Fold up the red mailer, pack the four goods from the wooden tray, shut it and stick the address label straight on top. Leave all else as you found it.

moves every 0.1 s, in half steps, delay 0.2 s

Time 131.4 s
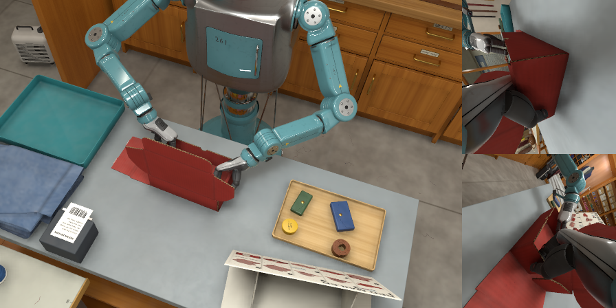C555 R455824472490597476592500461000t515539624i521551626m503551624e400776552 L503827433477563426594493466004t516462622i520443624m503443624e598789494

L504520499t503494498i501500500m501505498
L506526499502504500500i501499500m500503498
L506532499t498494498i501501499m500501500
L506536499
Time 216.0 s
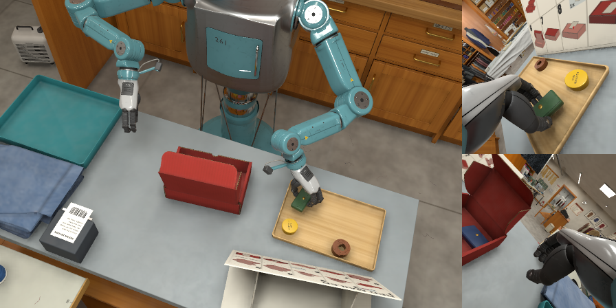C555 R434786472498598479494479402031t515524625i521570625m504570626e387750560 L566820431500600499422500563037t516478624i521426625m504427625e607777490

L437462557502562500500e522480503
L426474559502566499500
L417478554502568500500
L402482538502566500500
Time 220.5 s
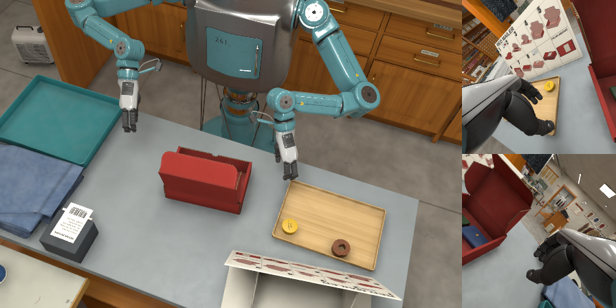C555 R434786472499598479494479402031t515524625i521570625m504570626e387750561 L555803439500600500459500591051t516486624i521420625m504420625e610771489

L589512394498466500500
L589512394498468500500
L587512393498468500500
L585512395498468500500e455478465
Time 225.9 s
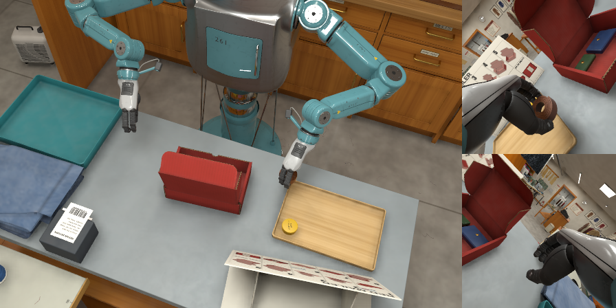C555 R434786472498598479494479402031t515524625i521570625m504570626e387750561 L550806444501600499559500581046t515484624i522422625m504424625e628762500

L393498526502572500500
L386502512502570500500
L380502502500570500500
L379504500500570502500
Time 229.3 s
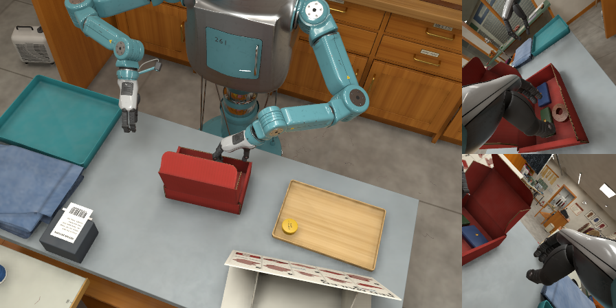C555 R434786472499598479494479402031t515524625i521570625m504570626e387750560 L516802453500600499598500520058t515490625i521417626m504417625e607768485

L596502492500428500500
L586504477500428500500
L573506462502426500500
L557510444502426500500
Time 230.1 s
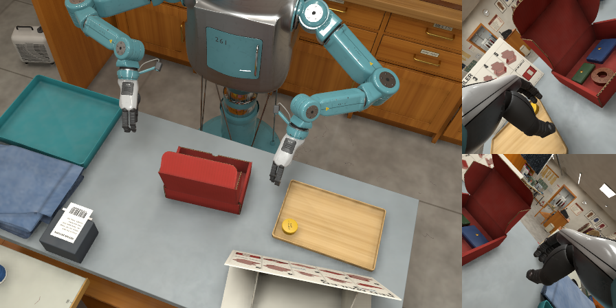C555 R434786472498598479494479402031t515524625i521570625m504570626e387750560 L549804438500600500529500596058t515490625i521417626m504417625e620767494

L522516407499428498500
L522516407500428500500
L520516414500432500500
L511510447499456498500
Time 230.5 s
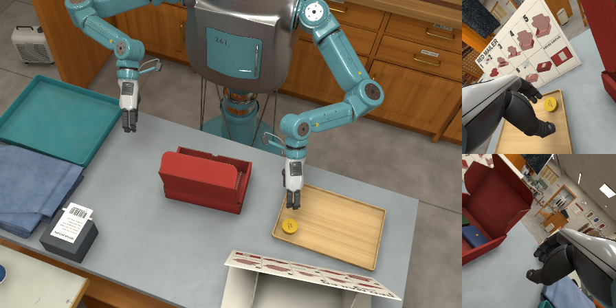C555 R434786472498598479494479402031t515524625i521570625m504570626e387750560 L554808418500600500475500597058t515490625i521417626m504417625e604770485

L502504482
hold
hold
L498544500t500502500i500497500m500497500
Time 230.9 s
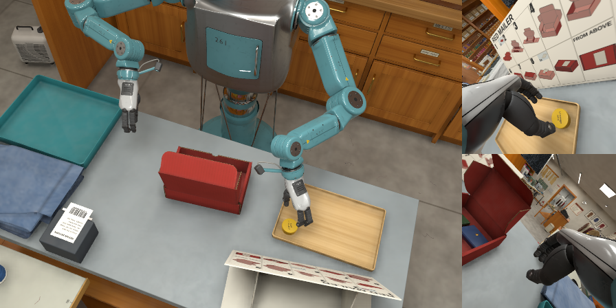C555 R434786472498598479494479402031t515524625i521570625m504570626e387750560 L556809409500600500451500587058t515490625i521417626m504417625e596771482

L498584500t500506500i500494500m500494500
L498588500e493526513
L500570500
L500552500
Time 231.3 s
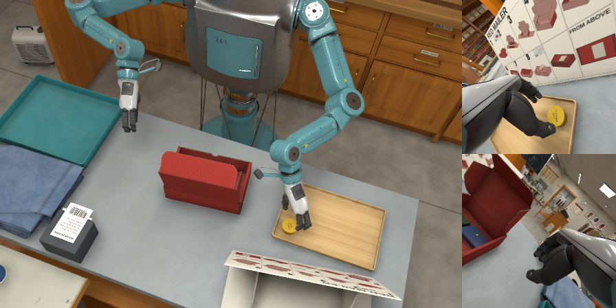C555 R434786472498598479494479402031t515524625i521570625m504570626e387750560 L556820409501600500451500587065t515493625i521413626m504413625e595775484

L500540500
L500522500
hold
hold
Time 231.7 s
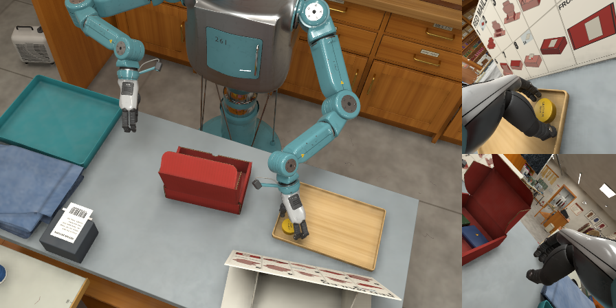C555 R434786472498598479494479402031t515524625i521570625m504570626e387750560 L556831409501600500451501587069t514495625i521411626m504411625e594778485

hold
Lt501496500i500503500m500505500
hold
Li500504500
Lt500496500i500503500m500505500
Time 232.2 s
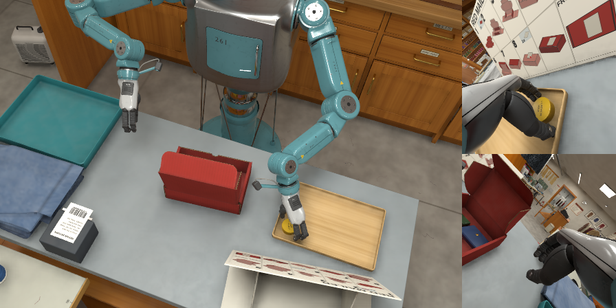C555 R434786472498598479494479402031t515524625i521570625m504570626e387750560 L556831409500600499451501587066t515494625i521412626m504413625e594778485

Lt500496500i500504500m500505500
Li500504500m500505500
Lt500496500i500504500m500505500
Lt500496500i500504500m500505500
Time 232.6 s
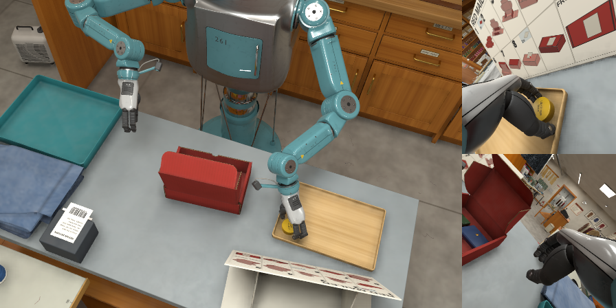C555 R434786472498598479494479402031t515524625i521570625m504570626e387750560 L556831409500600500451501587058t515491625i521416626m504418625e594778485

Lt500496500i500504500m500505500
Lt500496500i500505500m500505500
Lt500496500i500505500m500505500
Lt500495500i500505500m500505500
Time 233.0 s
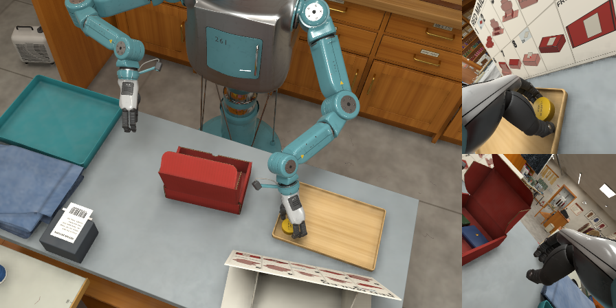C555 R434786472498598479494479402031t515524625i521570625m504570626e387750560 L556831409500600500451501587051t515488625i521420626m504424625e594778485

Li500506500m500502500
Lt501500500i500506500m501500500
L500478500t500499500i500502500m500501500
L500436502t501491499i500506499m500504499
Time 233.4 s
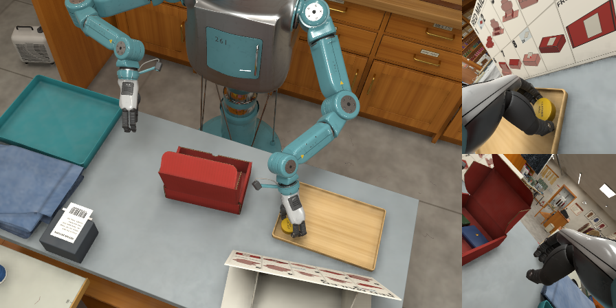C555 R434786472498598479494479402031t515524625i521570625m504570626e387750560 L556831409500600499451501587045t515487625i521425626m504427626e594778485

L495410511500512500500t501482497i500509497m500506498
L488416532500534500500t501477496i500513497m500507498
L486440550500552500500e568474518
L483466564502562500500i499514497m500508498
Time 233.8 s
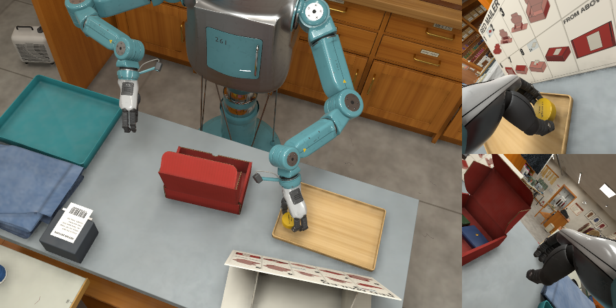C555 R434786472499598479494479402031t515524625i521570625m504570626e387750561 L555818411500600499457501590043t515485624i521427625m504428625e600773485

L479482569502568500500t501479496
L477486571502570500500m501508498
L479484569502570500500
L479484569502570500500
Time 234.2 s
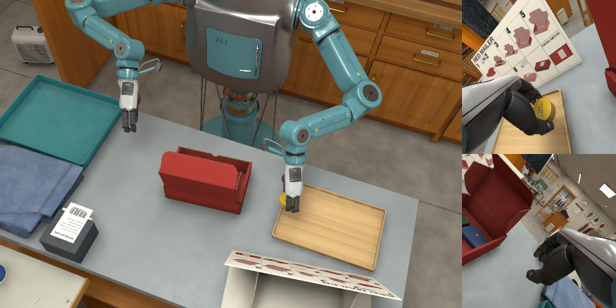C555 R434786472499598479494479402031t515524625i521570625m504570626e387750560 L552810424501600499502501600042t515485624i521427625m503429625e615769491

L477486571502570500500
L475486570502570500500
L468488566501570502500
L452488563501570502500
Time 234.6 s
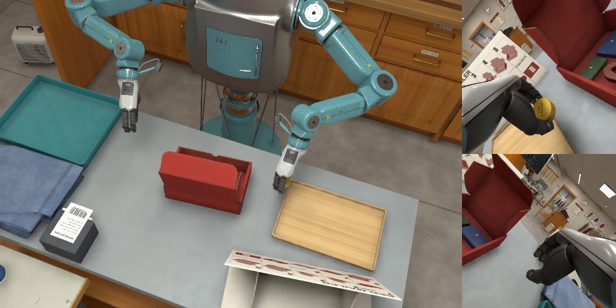C555 R434786472499598479494479402031t515524625i521570625m504570626e387750560 L547807440501600499551500586042t515485624i521427625m504428625e624764497

L428492553502568500500e475502476
L399496538502562500500e442518451
L379500525502554500500e413528440
L373502517500546500500
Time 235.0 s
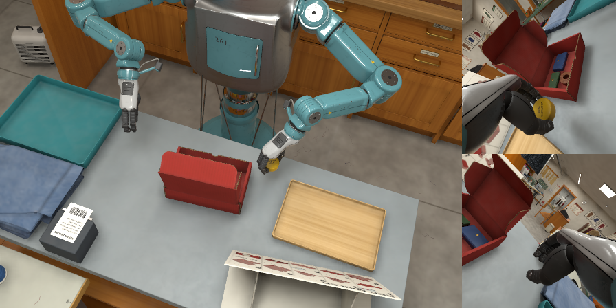C555 R434785472498598479494479402031t515524625i521570625m504570626e387750560 L535805452501600499586500551042t515485624i521427625m504428625e619765492

L372500513500540500500
L372502513500540500500
L372504511500540502500
L372502511500540502500
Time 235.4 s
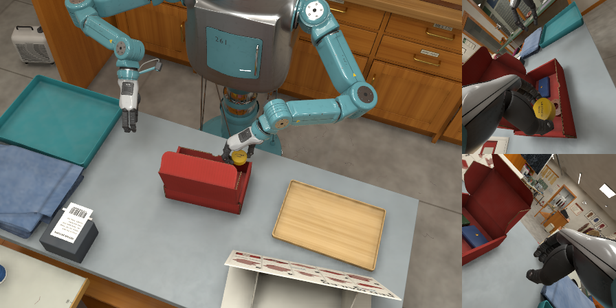C555 R434786472498598479494479402031t515524625i521570625m504570626e387750560 L508805456501600500598499519042t515485624i521427625m504428625e595770481

L401500509500530500500
L452500505
L490500500500502502500
hold
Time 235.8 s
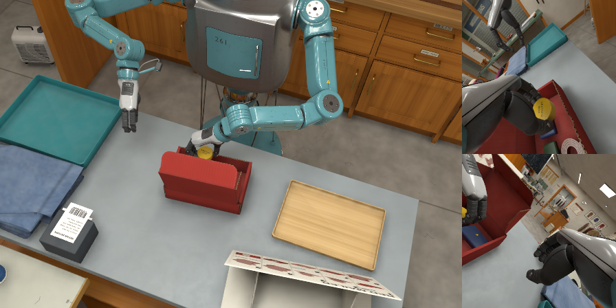C555 R434786472498598479494479402031t515524625i521570625m504570626e387750560 L485806459501600500600499494042t515485624i521427625m504428625e575770478

hold
L496530499
L494560501
L496574501
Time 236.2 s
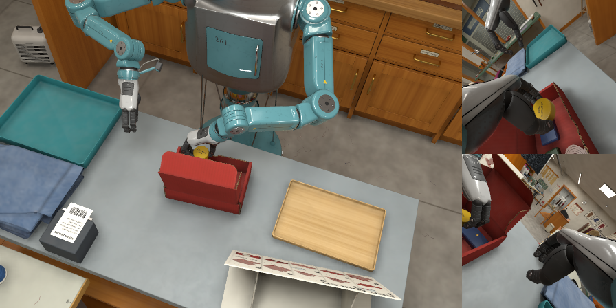C555 R434786472498598479494479402031t515524625i521570625m504570626e387750561 L485806459500600500600500494042t515485624i521427625m504428625e575771478

L498574501
L500570502e497524512
L500562500e498520510
L500548498
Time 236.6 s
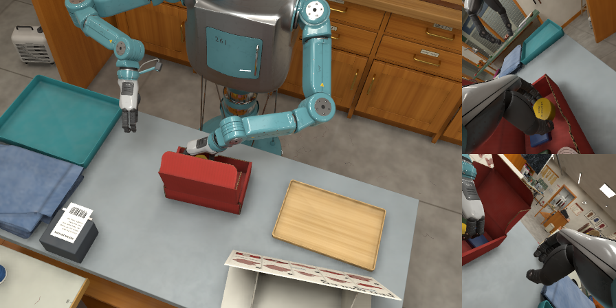C555 R434786472498598479494479402031t515524625i521570625m504570626e387750560 L484822459500600500600500494042t515485624i521427625m504428625e574778481

L500536500
L500518500
hold
hold
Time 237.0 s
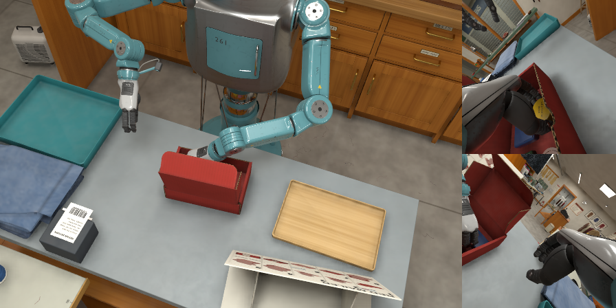C555 R434786472498598479494479402031t515524625i521570625m504570626e387750560 L484831459500600500600500494042t515485624i521427625m504429625e573780483

L500502500500502500500t501484497i500510498m500506498
L500498500t500495500i500503500m500502500
L500494500t500501500i500499500m500499500
L500484500t500501500i500499500
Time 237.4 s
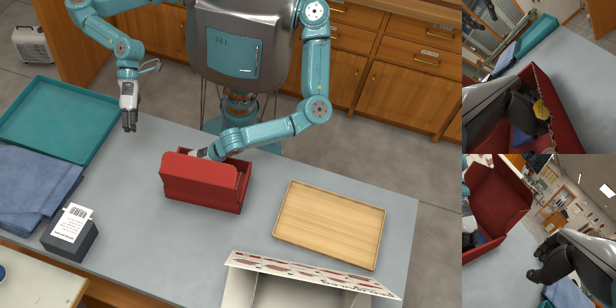C555 R434786472498598479494479402031t515524625i521570625m504570626e387750560 L484831459500600500600500493043t515486624i521427625m504428625e573780483

L500454500t500501500i500498500m500498500
L500420500t500502500i500498500m500497500
L500392500500498500500t500504500i500494500m500493500
L504380501498494501500t500503500m500493500
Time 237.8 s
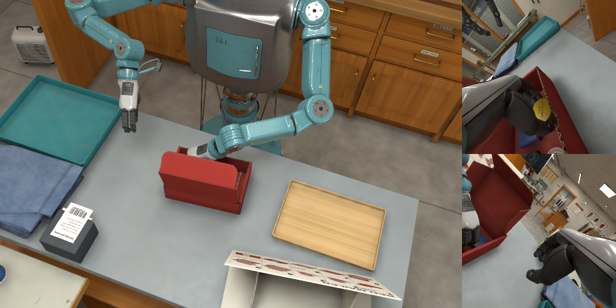C555 R434786472498598479494479402031t515524625i521570625m504570626e387750560 L484819459500600500600500493049t515488624i521424626m504425626e574777481

L521386499491474510500t501500500
L539402499487452521500t500497500
L551422500483440529500
L553436500482438531500t500498500
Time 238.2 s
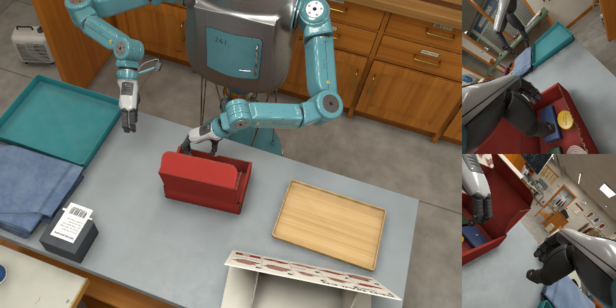C555 R434786472499598479494479402031t515524625i521570625m504570626e387750560 L488798459493599493599508512055t515489624i521419625m504419626e583770478

L549442499480436530500
L549444499481436528500
L548444499480436530500
L545442494480436530500e497522512
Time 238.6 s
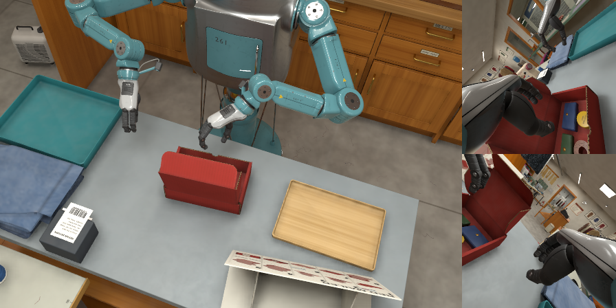C555 R434786472499598479494479402031t515524625i521570625m504570626e387750561 L499784458478594472579533552053t515488624i521419625m504419626e596774483

L534436479476436531500e473520502
L517430461470442532500e450518492
L491428436463454526500e438508483
L467428414458466519500e433494478
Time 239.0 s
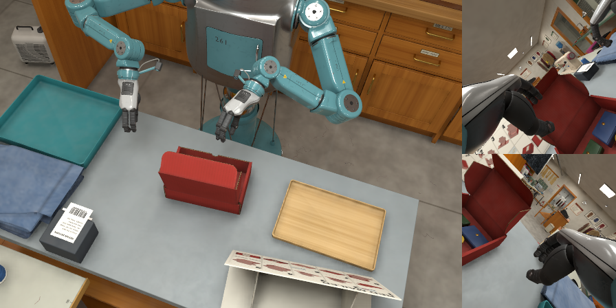C555 R434786472498598479494479402031t515524625i521570625m504570626e387750560 L506770452475580446538559571053t515488624i521419625m504419626e593778484

L451430402457476515500e433486480
L448438399460482511500e438484483
L453466403470488507500e449486488
L464494411481494504500e465492492
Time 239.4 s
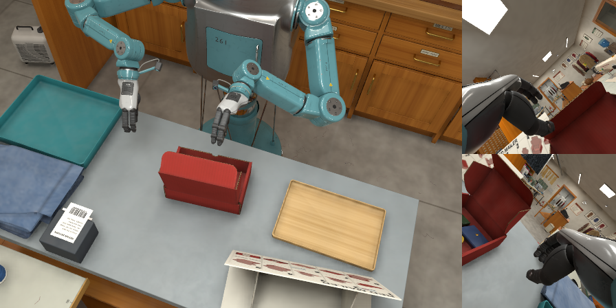C555 R434786472498598479494479402031t515524625i521570625m504570626e387750560 L497754432479558421516582556053t515488624i521419625m504419626e579776481

L480506444489498502500e481498495
L492504480
hold
hold
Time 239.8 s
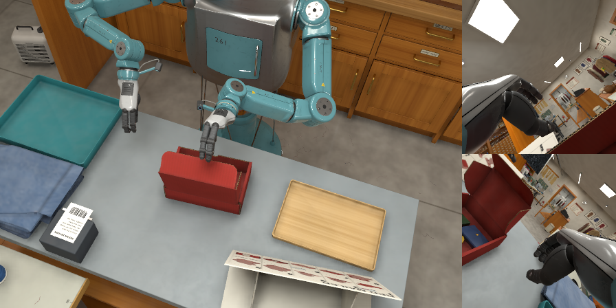C555 R434786471498598479494479402031t515524625i521570625m504570626e387750560 L492752420480550416512587548053t515488624i521419625m504419626e574775479

hold
hold
L500502498
hold
hold
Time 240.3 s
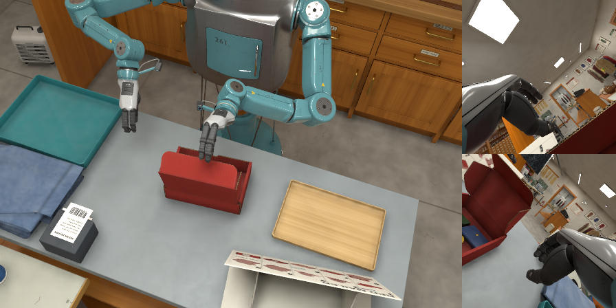C555 R434786472498598479494479402031t515524625i521570625m504570626e387750560 L492753419480550416512587548053t515488624i521419625m504419626e574775480

hold
L500518500
L499534504
L502534517496500501500
L507524532491500504500
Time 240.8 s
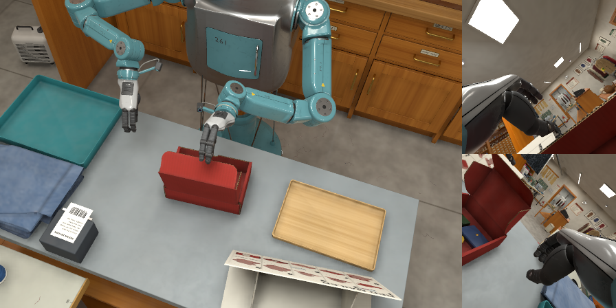C555 R434786472498598479494479402031t515524625i521570625m504570626e387750560 L492756420480550416512587548053t515488624i521419625m504419626e574777481

L509520539489500504500
L509518541487500503500e517520514
L509520539485500503500
L507524539485500503500
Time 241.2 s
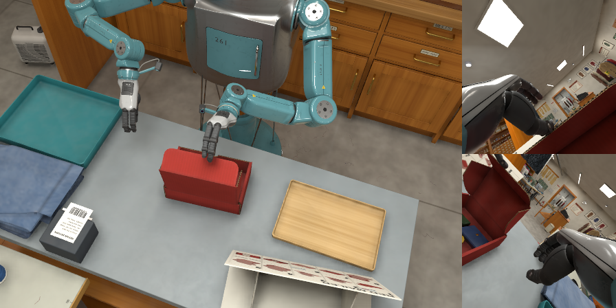C555 R434786472499598479494479402031t515524625i521570625m504570626e387750560 L494760427478542412510591541052t515486624i521419625m504419626e578782484

L508526537483500502500
L508528535481500504500
L506536526478500505500t500502500
L505544515478500505500t500503500
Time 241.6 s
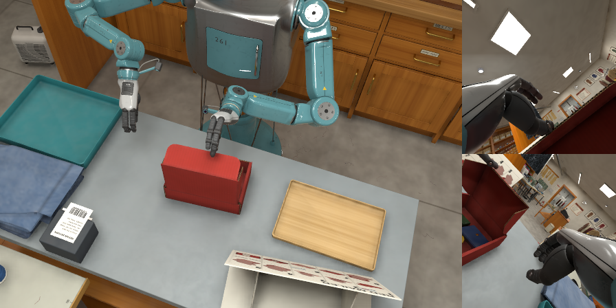C555 R434786472499598479494479402031t515524625i521570625m504570626e387750560 L496765435477530407508595529051t515485624i521419625m504419626e581787488

L500544502496500501500e502510511
L498538491517500496500
L498524491517500496500t500505500
L499512496
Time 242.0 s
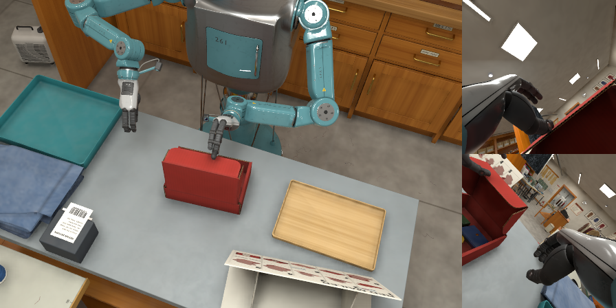C555 R434785472498598479494479402031t515524625i521570625m504570626e387750560 L496773437477527407506596526050t515484624i521419625m504419626e582790491

L499506498502500499500t499508501
Lt499509501
hold
Lt500509500
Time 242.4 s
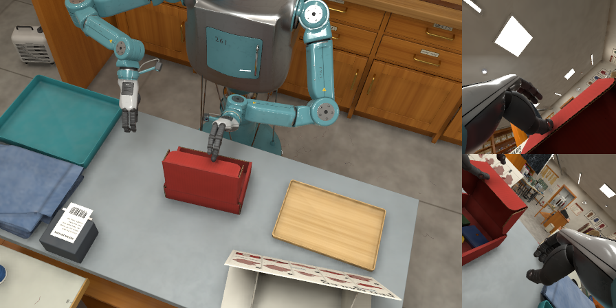C555 R434786472498598479494479402031t515524625i521570625m504570626e387750560 L496774436477530407508595529050t515484624i521419625m504419626e582790491

Lt500509500
L499502496504500499500t500509500
L497502485526498494500t500509500
L496500474550498489500
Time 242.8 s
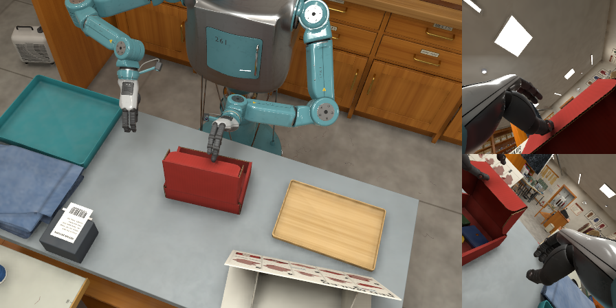C555 R434786472498598479494479402031t515524625i521570625m504570626e387750560 L496774436477531408508595530052t515486625i521419625m504419626e582790491

L494500472561500486500e478468470
L494500474563500486500e471458464
L495504476563500486500e465458467
L495508478565500487500e459458472
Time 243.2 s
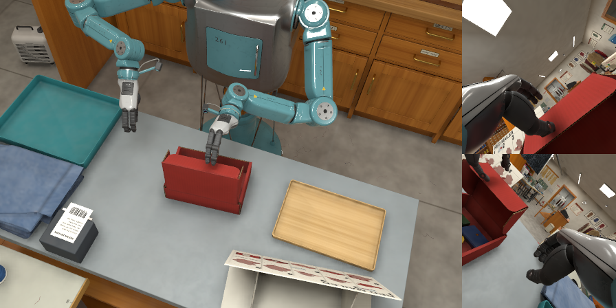C555 R434786472498598479494479402031t515524625i521570625m504570626e387750560 L495775431483567428516574565056t516490625i521419625m504419626e577784485

L494510480565500487500t499503500e455456473
L494510482563500486500t499501500e452454476
L495514486563502486500t499499499e451454480
L496518491562502488500t499498499e458444480
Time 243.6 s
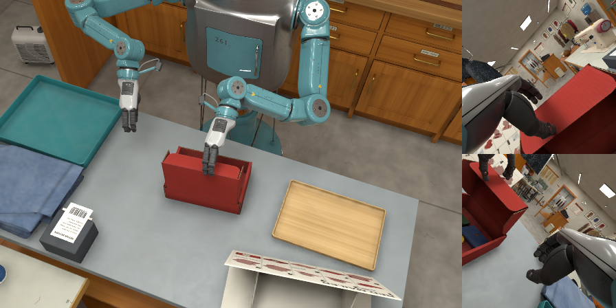C555 R434786472498598479494479402031t515524625i521570625m504570626e387750560 L494778429493594466522534591059t515493625i521419625m504419626e567775480

L499522496562500488500t499497500e466430478
L500520500557500487500t500497500e472426479
L501512502535500492500t500497500e484452488
Lt501497500
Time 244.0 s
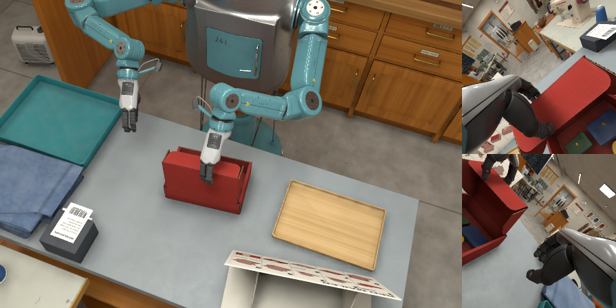C555 R434786472498598479494479402031t515524625i521570625m504570626e387750560 L494782429504599511524488596056t514490624i521419625m504419626e559761476

L500502500
Lt501498500
L501506502
L508520529t501498501e527512498
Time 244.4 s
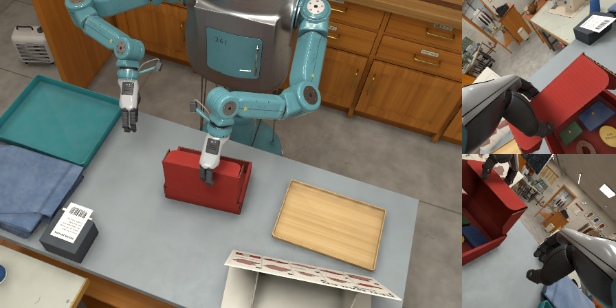C555 R434786472498598479494479402031t515524625i521570625m504570626e387750560 L494783430505599516524483596054t515488624i521419625m504419626e559758475

L513536557496498501500t501498501e549530501
L516548572476498505500e565556511
L516550572455500510500t501498500
L515550567443500513500i500501500
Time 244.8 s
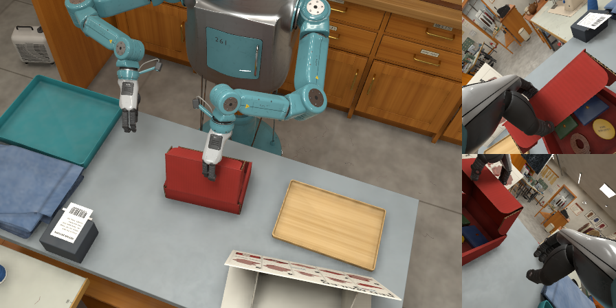C555 R434786472499598479494479402031t515524625i521570625m504570626e387750560 L497788439503600509523490597054t515487625i521419625m504419626e567765476

L513550559443500513500
L508546545452502511500m500501499
L506540534461502509500m500502499
L506538528463500508500i500502500
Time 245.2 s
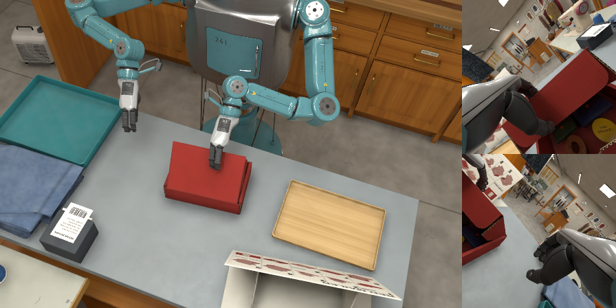C555 R434786472499598479494479402031t515524625i521570625m504570626e387750560 L499798449493595470523530592054t515487624i521419625m504418626e579777481

L504536526467500509500
L502522517478500505500m500502500
Li500503500
L500502502i500502500m500501500
